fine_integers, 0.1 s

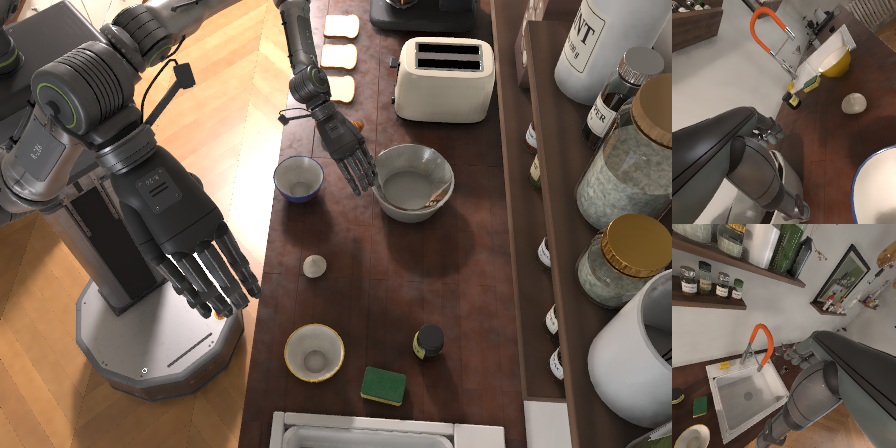R 754 38 766, 9 11 -99, 99 -10 8, 114, tips 18 -13 147, 25 124 148, 5 125 149, -15 125 145, -33 123 122. L 447 531 134, 34 12 -93, -91 28 -30, 105, tips 17 6 148, 25 -118 149, 5 -117 150, -15 -118 145, -33 -116 126. Camera 1125 -90 1449, -39 33 -86, 66 75 -1
75445,3753,76566,-23028,-20892,-2246,11420,1776,-1271,14697,2509,12411,14841,471,12468,14912,-1492,12512,14471,-3343,12298,12237,44714,53100,13378,-16967,22091,-1573,10549,1731,586,14817,2547,-11800,14938,488,-11686,14968,-1520,-11799,14521,-3317,-11564,12623

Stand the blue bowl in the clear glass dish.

75439,3763,76575,-23011,-20890,-2242,11420,1773,-1263,14699,2510,12406,14843,469,12463,14914,-1494,12507,14473,-3344,12294,12240,42843,50790,13705,-15426,24537,-1176,11420,1834,1311,14720,2447,-12200,14938,489,-12431,14964,-1520,-12499,14421,-3317,-12264,12223
